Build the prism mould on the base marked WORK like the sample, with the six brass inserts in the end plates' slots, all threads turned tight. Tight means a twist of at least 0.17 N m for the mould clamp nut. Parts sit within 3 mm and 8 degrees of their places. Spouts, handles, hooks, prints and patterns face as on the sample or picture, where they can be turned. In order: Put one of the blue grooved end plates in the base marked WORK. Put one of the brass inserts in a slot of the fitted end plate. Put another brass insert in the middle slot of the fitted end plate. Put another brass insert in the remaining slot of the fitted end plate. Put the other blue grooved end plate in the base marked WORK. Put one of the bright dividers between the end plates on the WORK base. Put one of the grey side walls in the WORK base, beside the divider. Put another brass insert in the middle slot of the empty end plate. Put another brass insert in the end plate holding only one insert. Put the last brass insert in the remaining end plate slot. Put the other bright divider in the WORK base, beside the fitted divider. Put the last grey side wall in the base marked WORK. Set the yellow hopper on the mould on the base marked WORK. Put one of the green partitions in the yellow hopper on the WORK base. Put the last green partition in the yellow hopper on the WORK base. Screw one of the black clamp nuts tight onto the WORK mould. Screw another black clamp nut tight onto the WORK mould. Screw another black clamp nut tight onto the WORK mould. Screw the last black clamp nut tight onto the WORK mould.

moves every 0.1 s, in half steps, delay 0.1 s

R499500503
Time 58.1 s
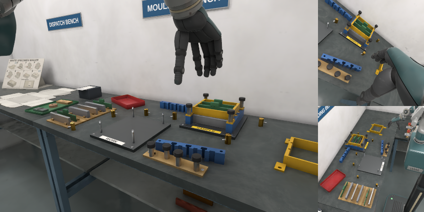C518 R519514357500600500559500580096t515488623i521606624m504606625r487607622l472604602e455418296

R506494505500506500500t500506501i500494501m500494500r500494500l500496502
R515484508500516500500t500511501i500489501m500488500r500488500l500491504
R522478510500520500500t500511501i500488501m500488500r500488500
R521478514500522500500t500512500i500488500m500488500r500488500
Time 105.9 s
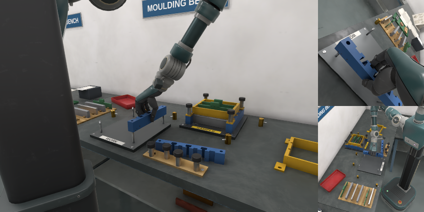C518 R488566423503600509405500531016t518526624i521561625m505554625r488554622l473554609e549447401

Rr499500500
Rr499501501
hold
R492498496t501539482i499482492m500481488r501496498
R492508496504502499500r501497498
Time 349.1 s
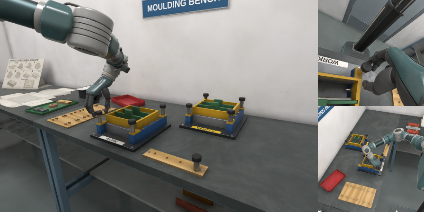C518 R438560434501600498421499439032t516525625i525574626m506570626r490540566l479539559e458489376

R491500419i499497499m500499500e515486428
R542500413m501501501e516476424
R575500458
R576500503t512512500
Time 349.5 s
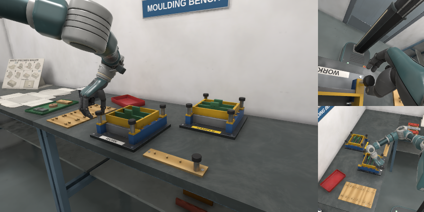C518 R440560422501600499421500439036t508516625i523567625m506568626r490540566l479539559e460487367

R524498543t504506499i500501500
R469498556t501501500
R449498564
R449498572t500499500m497493498
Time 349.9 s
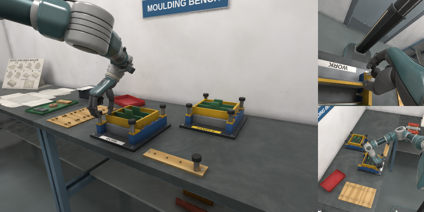C518 R443560427500600497421498439032t515526624i523569625m509578627r490540566l479539559e460487370

R452502528m498490497
R453502464i499490499m499497499e508496464
R491500417i500497500m499500500e517482426
R540498414i500499500m500501500
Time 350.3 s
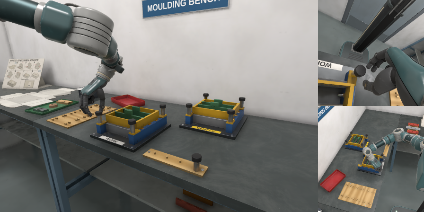C518 R434560429501600498421499439027t515525624i523568625m506567625r490540566l479539559e459489374

R573500458i500501500m500501500
R575500504t512512500
R524498543
R469500556t501501500
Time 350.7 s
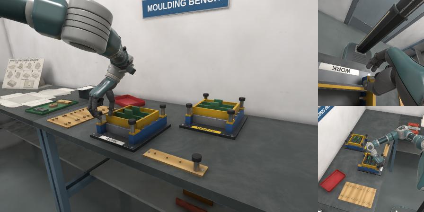C518 R447560424500600498421499439028t516526624i523568625m506569625r490540566l479539559e460487368

R449500564
R449498572t499499500m498493499
R452500528m499490499e497502516
R453502464i499489499m500497500e510494463
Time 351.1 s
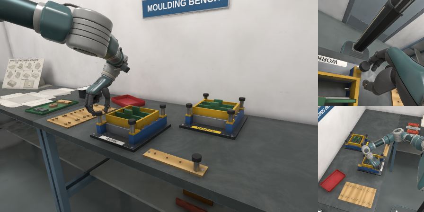C518 R437560435501600498421499439029t515525624i524571625m506568625r490540566l479539559e458489378

R491500417i500497500m500500501
R540498412m500501500
R573500458i500501500m500501500
R575500506t512512500
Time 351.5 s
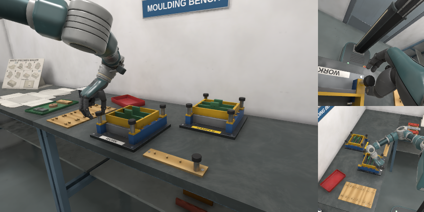C518 R440560422501600498421500439036t508516625i524567625m506568626r490540566l479539559e460487366

R524498545t504506500
R469498556t501502500
R448498562e489510558
R447500571t499499500e486510563
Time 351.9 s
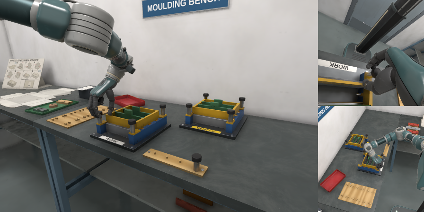C518 R444560427500600497421498439032t516526624i524568625m509578627r490540566l479539559e460488370

R449502531m498489498e495506518
R449500472i496488499m499496499e506500465
R490500421i499496500m500499500
R540498414i500499500m500501500
